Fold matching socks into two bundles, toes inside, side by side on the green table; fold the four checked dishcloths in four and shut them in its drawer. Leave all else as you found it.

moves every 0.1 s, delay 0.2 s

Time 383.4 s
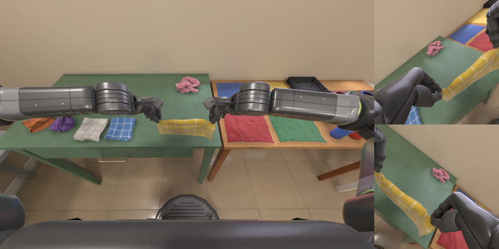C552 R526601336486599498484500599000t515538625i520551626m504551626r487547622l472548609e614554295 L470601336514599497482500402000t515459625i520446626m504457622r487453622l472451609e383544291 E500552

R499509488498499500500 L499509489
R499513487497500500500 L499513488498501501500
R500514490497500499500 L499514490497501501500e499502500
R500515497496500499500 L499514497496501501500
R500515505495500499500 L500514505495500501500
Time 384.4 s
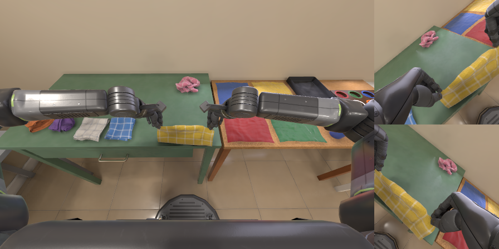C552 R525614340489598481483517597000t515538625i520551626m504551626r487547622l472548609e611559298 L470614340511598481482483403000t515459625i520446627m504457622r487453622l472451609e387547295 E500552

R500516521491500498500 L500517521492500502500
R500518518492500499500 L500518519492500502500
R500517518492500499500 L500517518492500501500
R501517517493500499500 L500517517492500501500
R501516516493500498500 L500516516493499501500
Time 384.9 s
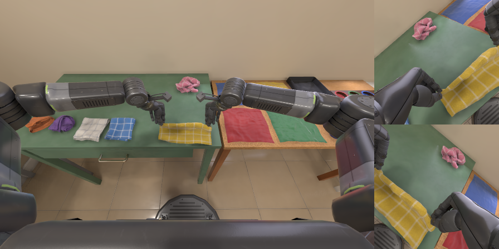C552 R525623349491594467484531594000t515538625i520551626m504551626r487547622l472548609e603561303 L470623349508594467482469407000t515458625i520446627m504457622r487453622l472451609e395550303 E500552

R501516515494500498500 L500515515495500502500e518506512
R500514514495500499500 L500514513496500502500e516506510
R500513512496500499500 L500513512496500501500e514507508
R500511509497500500500 L500511510496500500500
R501506505 L500506505498500500500
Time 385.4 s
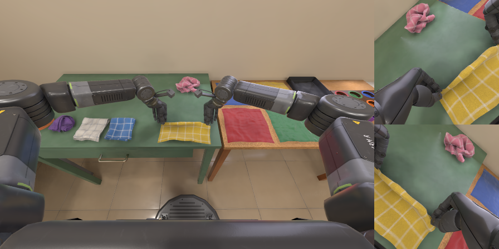C552 R525631356493590457484541590000t515538625i520551626m504551626r487547622l472548609e595564307 L470631357506590458483459410000t515458625i520446627m504457622r487453622l472451609e403554307 E500552

R501502501500500500500 L500502501
hold
hold
L499499499
hold
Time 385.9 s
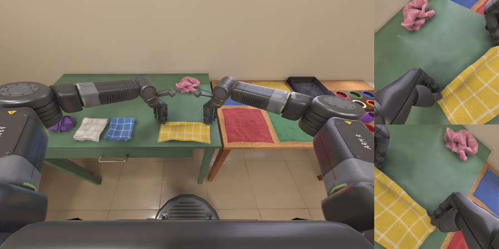C552 R525633358493590456484542589000t515538625i520551626m504551626r487547622l472548609e594565308 L470633358506590456483457411000t515458625i520446627m504457622r487453622l472451609e405555308 E500552

hold
R500498502t504530487i500483493m500492496r500502500l500502500 L500499501t504473487i500519492m500500499r500499500l500498500
R500498504t502516494i501497499m500500498r500507500l499507501 L500498503t502487494i501508496m500493501r500493500l498493501
R500498506t501498499i502507500m500510500r499518502l499513501 L500498505t501506499i502496499m499485503r500489500l499486501
R500498506500500499500t501492500i502511500m501510500r500512500l500514500 L500498506501500500500t499513501i503493499m499484504r500487500l501486500
R499498507t500488500i501510499m501511500r501507499l501508500 L501498507t498515501i501492499m500487502r500490500l501491499
R499498508t500492500m500505499r501503499l501505499 L501498508t499509501i501494500l501496499
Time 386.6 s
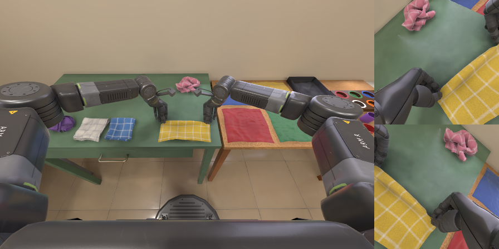C552 R525632360493590456484543589001t515540624i521555626m504557625r487559623l471558610e592565309 L470632360506590456483457411000t517459623i520443626m504446624r487444622l471441610e406556309 E500552

R499498508i500502500m500502500 L501498508t500503500l500498500
R499497507r500502500 L500498507
R500497507 L501497507t500499500i500501500
R500497507 L500497507
R500498506 L501497506
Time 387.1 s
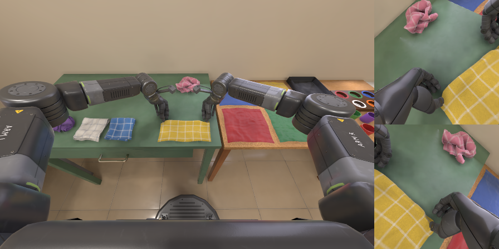C552 R525632364494590456485543589019t515530624i521563626m504564625r488564622l472565609e589565310 L470632364506590457483458411019t515470624i521436626m504437625r487437622l472434609e408556310 E500552

R500498505 L500498505
hold
L500499501
hold
R500499499
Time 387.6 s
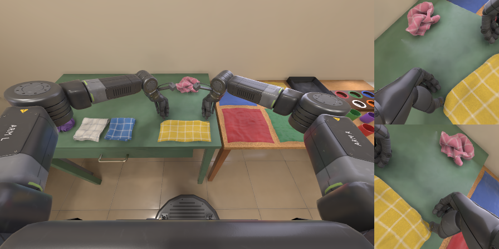C552 R525631367494590456485543589019t515530624i521563626m504564625r488564622l472565609e588565311 L470631367506590457483458411018t515470624i521437625m504437625r487437622l472434609e410557311 E500552

hold
R500496500502500500500t500495500i500506500m500505500r500506500l500506500 L500496499502501501500t500505500i500494500m500494500r500494500l500495500
R501492500505498500500t500492500i500508500m500508500r500508500l500508500 L501491499504504501500t500511500i500489500m500489500r501490500l501490500
R503488499507497499500 L501487498507506501500t500515500i500485500m500487500r501488500l500487500
R504486499508496499500e510491497 L502486498508507501500m500489500r500489500l500489500
R505486499509496499500t500499500e512490496 L502485498509509501500m500494500
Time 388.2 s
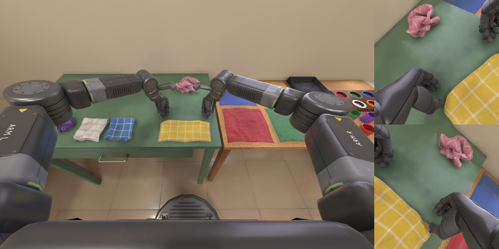C552 R525630367495591460483539591030t515524624i521569626m504570625r488570622l472572609e590564310 L470630367504591460481461410033t515477625i521429626m504429625r488429622l473427610e409555310 E500552

R506486499509495499500 L503486498509510501500
R508487497508496499500 L504488497508511500500e494490497
R509486496508496499500 L505488496508511499500e494492497
R512486494509496500500 L506488494508512499500
R514487493509496500500 L508490490508513498500
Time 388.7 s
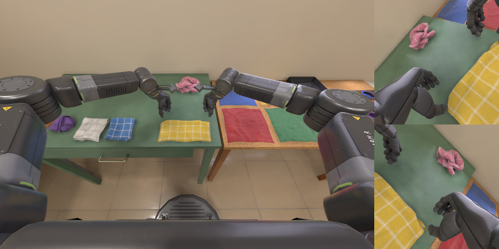C552 R528623367499597474477525594034t515522624i521571626m504572626r488572622l472573609e597560307 L472623367497596474466475410050t515485624i521421626m504421625r487420622l472418610e405550309 E500552

R518487492509496500500 L511490487509514497500
R521487490508496500500 L513490484509515497500
R523487489508495501500 L516491482508516497500
R524488489508496501500 L517491482507516497500
R523490489507496500500 L517493482506516497500
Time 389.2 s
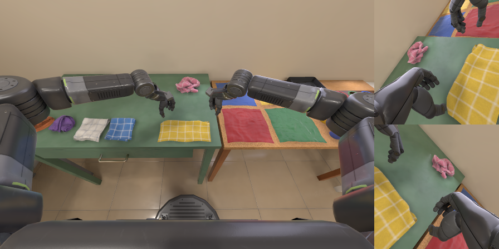C552 R537617365500599489470511595034t515522624i521571626m504572626r488572622l472573609e609558299 L477619362496599490444489418050t515486624i521421626m504421625r487420622l472418610e399550306 E500552

R523491490505497500500 L516494482505517497500
R520492491504497501500 L514496484504517498500
R518494491502497501500 L513497486502517499500
R515496491501497500500 L513499488501516499500e504499503
R513496492e510495488 L512501490500516500500
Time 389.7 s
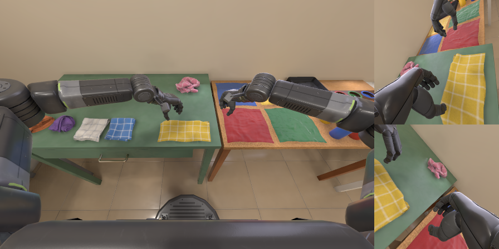C552 R549613360499600500464500593034t515522624i521571626m504572626r488572622l472573609e620557288 L485616354499600500420499440050t515486624i521421626m504421625r487420622l472418610e398551305 E500552

R512497493500498500500 L510503491500516500500
R511497494500498500500 L509505491500516500500
R509497493500498500500 L509508492500515500500
R508497493 L508509493500515500500
R508497494500499500500 L508509493500515500500
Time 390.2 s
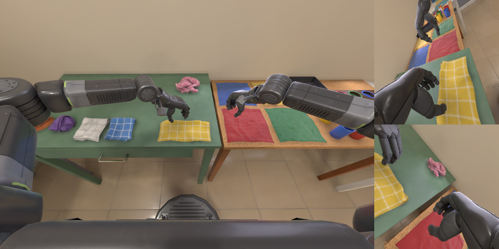C552 R555612357500600500461500592034t515522624i521571626m504572626r488572622l472573609e624555282 L491618350499600500408499462050t515486624i521421626m504421625r487420622l472418610e401553307 E500552

R507498494500499500500 L507511493500515500500
R506498494500499500500 L506512494500514500500
R505499495 L505512495500513499500
R504499495 L505511495500512499500
R503499495500499500500 L504510497500510500500
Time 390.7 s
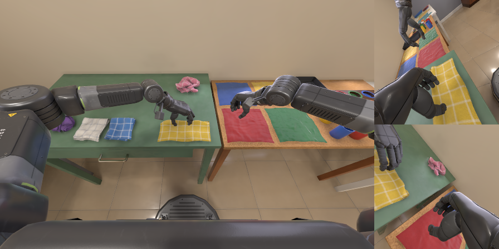C552 R559611354499600500459500591034t515522624i521571626m504572626r488572622l472573609e626554278 L495624347499600500401499487050t515486624i521421626m504421625r487420622l472418610e405560309 E500552

L503508497500508500500
R500498498
hold
hold
L499499499
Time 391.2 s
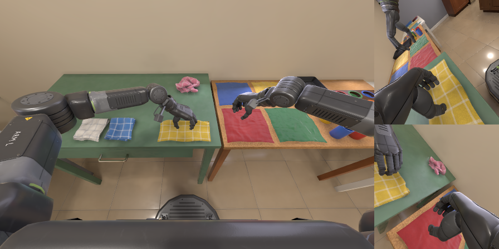C552 R560611353499600500458500591034t515522624i521571626m504572626r488572622l472573609e627554277 L496628346500600500400500500050t515486624i521421626m504421625r487420622l472418610e408563309 E500552

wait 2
L499503500
L499510500
L498516500
L499517500
L499513500
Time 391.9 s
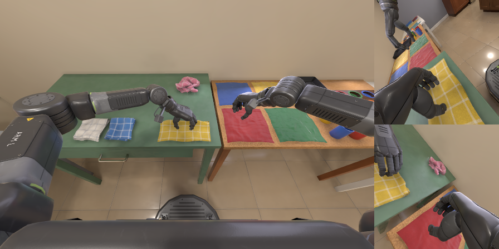C552 R560611353499600500458500591034t515522624i521571626m504572626r488572622l472573609e627554277 L496631347500600500400500500050t515486624i521421626m504421625r487420622l472418610e408565309 E500552

L499508499
L498507498
L498505499i499499500
hold
L498504499i499498500m500499501
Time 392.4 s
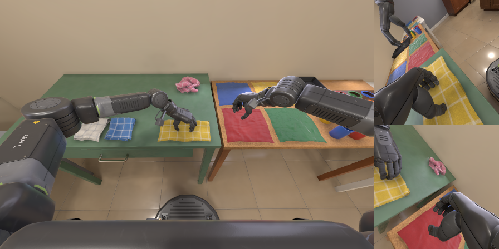C552 R560611353499600500458500591034t515522624i521571626m504572626r488572622l472573609e627554277 L497634347500600500400500500049t515486624i521422625m504421625r487420622l472418610e409567310 E500552

hold
Lm500498501
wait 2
Lt500495500i500504500m500504500r500505500l500504500
L498503499m500505500
Lt500495500i500505500r500505500
L498503498t500495500i500504500m500505500r500505500l500504500
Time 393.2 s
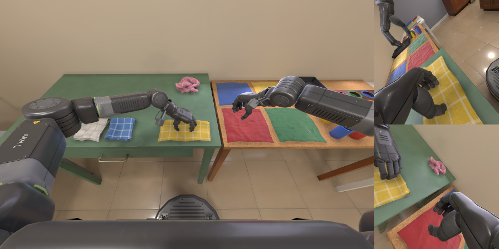C552 R560611353499600500458500591034t515522624i521571626m504572626r488572622l472573609e627554277 L497634347500600500400500500046t515484624i521423625m504424625r487424622l472421610e409567309 E500552

Li500504500m500504500r500505500
L498503498t500495500i500504500m500504500r500505500l500504500
Lt500495500i501504500m500504500r500505500l500504500
Lt500495500i501504500m500504500r500505500l500504500
Lt500494500i500504500m500504500r500505500l500505500
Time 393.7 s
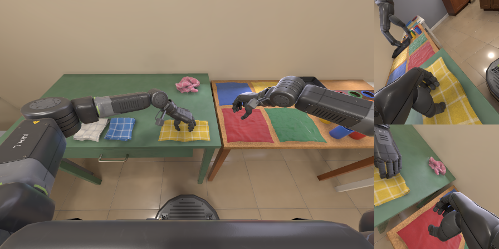C552 R560611353499600500458500591034t515522624i521571626m504572626r488572622l472573609e627554277 L497634347500600500400500500037t515480625i521428625m504430625r487432622l472427610e409567309 E500552

Lt501494500i500504500m500504500r500505500l500505500
Lt501494499i500504500m500504500r500505500l501506500
Lt501493499i500504500m500504500r500505500l501506500
Li500504500m500505500r500505500l500506500
Lt500496500i500504500r500505500l500506500
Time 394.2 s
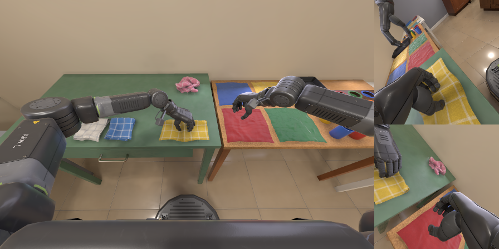C552 R560611353499600500458500591034t515522624i521571626m504572626r488572622l472573609e627554277 L497634347500600500400500500026t515475624i521432625m504435625r487439622l472434610e409567309 E500552

Lt500497500i500504500m500505500r500505500l500506500
Lt500496500i500504500m500505500r500506500l500506500
Lt500496500i500504500m500505500r500506500l500506500
L497504498t500496500i500504500m500505500r500506500l500506500
Lt500495500i500504500m500505500r500505500l500506499
